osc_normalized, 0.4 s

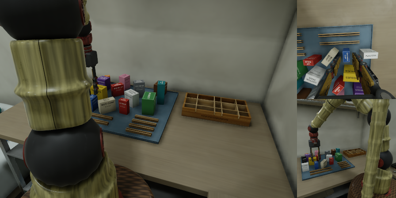R 568 175 114, 0 0 -100, 23 97 0, 42. Base. Camera -209 -159 515, 87 7 -49, 9 -100 1

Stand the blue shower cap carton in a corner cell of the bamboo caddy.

[0.004, -0.010, 0.000, 0.000, 0.000, 0.000, 0.36, 0.000, 0.000, 0.000]
